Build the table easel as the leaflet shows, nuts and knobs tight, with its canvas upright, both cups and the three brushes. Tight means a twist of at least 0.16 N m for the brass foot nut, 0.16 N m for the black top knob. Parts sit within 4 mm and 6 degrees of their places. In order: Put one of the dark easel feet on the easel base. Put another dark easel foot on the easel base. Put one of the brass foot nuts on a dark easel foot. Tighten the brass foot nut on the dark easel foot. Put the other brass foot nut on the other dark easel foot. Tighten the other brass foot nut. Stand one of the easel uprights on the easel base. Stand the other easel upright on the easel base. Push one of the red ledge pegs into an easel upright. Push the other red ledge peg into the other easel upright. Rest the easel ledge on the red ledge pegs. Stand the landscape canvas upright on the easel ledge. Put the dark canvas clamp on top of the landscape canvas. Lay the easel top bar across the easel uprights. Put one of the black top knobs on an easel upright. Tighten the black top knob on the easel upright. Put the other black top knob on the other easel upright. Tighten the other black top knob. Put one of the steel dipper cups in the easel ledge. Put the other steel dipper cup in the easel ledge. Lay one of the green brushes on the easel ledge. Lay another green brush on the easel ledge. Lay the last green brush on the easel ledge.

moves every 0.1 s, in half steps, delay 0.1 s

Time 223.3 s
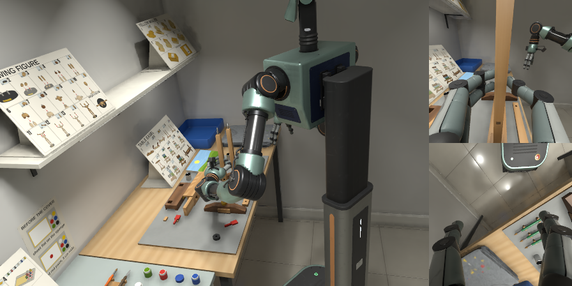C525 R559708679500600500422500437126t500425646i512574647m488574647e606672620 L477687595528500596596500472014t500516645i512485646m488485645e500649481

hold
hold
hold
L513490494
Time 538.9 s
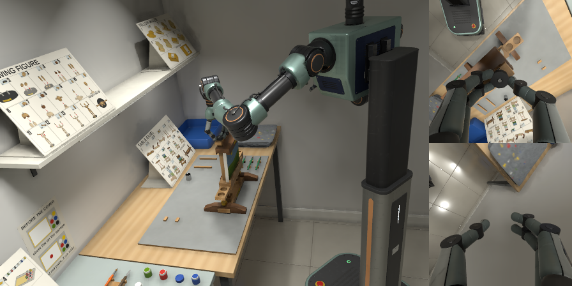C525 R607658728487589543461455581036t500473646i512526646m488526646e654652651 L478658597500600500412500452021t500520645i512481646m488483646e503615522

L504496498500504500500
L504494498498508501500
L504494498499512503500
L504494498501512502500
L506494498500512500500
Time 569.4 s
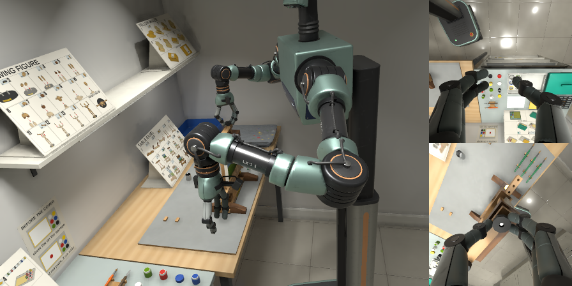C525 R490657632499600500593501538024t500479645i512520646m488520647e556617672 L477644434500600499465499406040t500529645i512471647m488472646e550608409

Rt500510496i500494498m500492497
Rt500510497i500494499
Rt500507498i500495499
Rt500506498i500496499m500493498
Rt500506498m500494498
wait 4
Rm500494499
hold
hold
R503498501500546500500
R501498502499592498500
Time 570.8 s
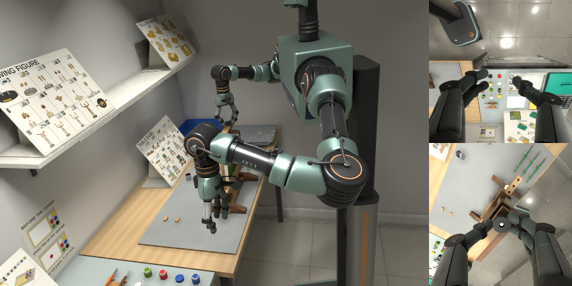C525 R490657632499600500594501535023t500479645i512519646m488520647e556617672 L477644434500600499465499406040t500529645i512471647m488472646e550608409

R501498502499612498500t500505498i500497499m500494498
R503498501500614500500
R505498502500614500500
R505498502500616500500
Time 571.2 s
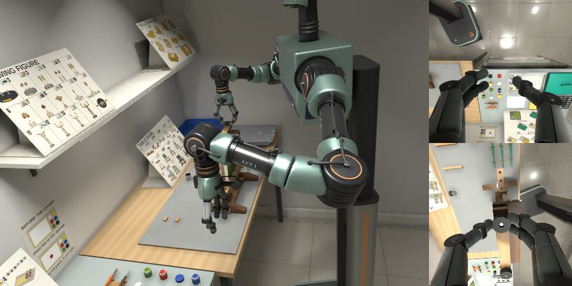C525 R489657632500600500590500456024t500479645i512519646m488520647e556618671 L477644434500600499465499406040t500529645i512471647m488472646e550608409

R504498500500612500500t500507498i500496499m500493498
R503496501500614500500m500494498
R503496501500614500500i500497499
R505498502500612500500i500496499m500493498
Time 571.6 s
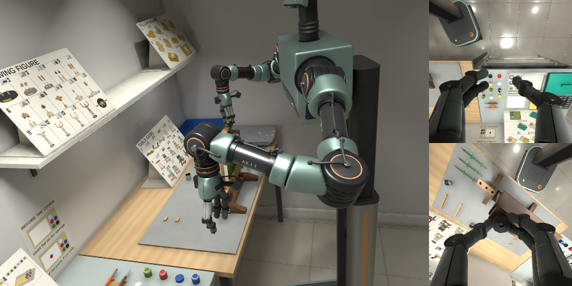C525 R490657633500600500528500404023t500479645i512519646m488520647e556617672 L477644434500600499465499406040t500529645i512471647m488472646e550608409

R504498500500614500500t500506498i500497499m500494498
R504498500500614500500t500507498
R504498500500614500500i500496499m500493498
R504498500500614500500t500506498i500497499m500494498
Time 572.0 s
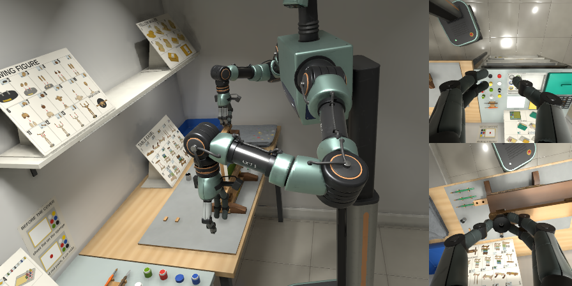C525 R490657633500600500449500414023t500479645i512519646m488520647e557616672 L477644434500600500465499406040t500529645i512471647m488472646e550608409

R504498500500614500500
R504498500500614500500
R504498500500612500500
R504498500500616500500
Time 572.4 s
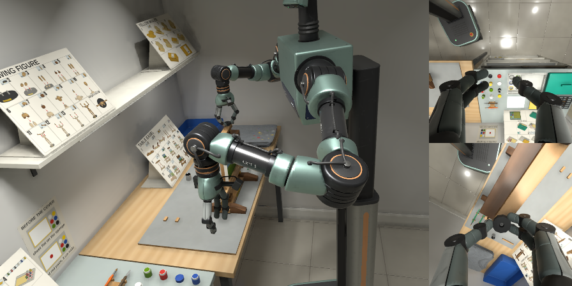C525 R490657632500600500401500489023t500479645i512519646m488521647e557616673 L477644434500600500465499406040t500529645i512471647m488472646e550608409

R503498501500616500500
R503498501500616500500
R503498501500616500500
R503498501500612500500
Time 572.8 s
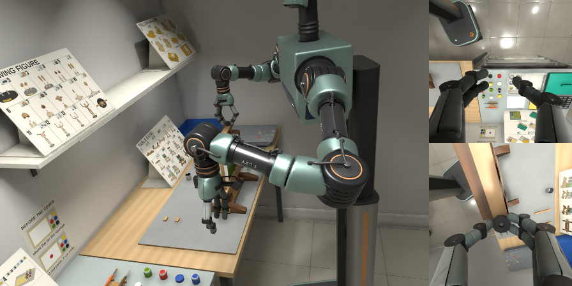C525 R490657632500600500419500558023t500479645i512519646m488520647e557616672 L477644434500600500465499406040t500529645i512471647m488472646e550608409

R503498501500612500500
R501498502500616500500
R501498502500614500500t500507498
R501498502500614500500
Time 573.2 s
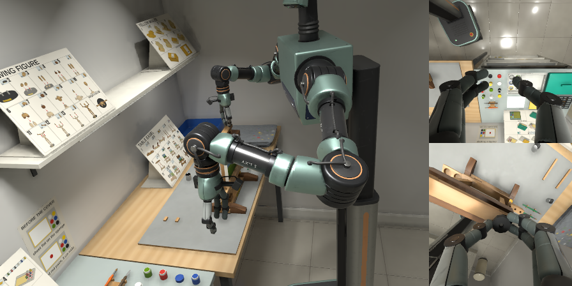C525 R490657632500600500488500599023t500479645i512519646m488520647e556618672 L477644434500600500465499406040t500529645i512471647m488472646e550608409

R503498501500614500500i500496499m500493498
R503498501500606500500t500505499i500498500m500496499
R503498501500566500500t500501500i500499500m500498500
R503498501500526500500t500499500i500501500m500501500
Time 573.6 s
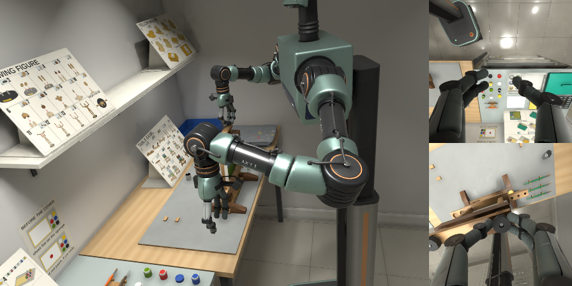C525 R490657632500600500560500580024t500479645i512519646m488520647e556618671 L477644434500600499465499406040t500529645i512471647m488472646e550608409

Rt500498500i500502500m500502500
Rt500497500i500503500m500503500
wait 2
Ri500501500
Ri500501500
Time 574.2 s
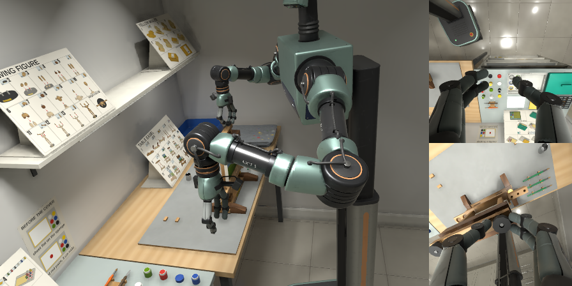C525 R490657632500600500564500577031t500476646i512523646m488524647e556618671 L477644434500600500465499406040t500529645i512471647m488472646e550608409

Ri500501500
Ri500501500
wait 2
R504498500501454502500
R504498498503408501500
R504498498503388501500
R504498500500388500500
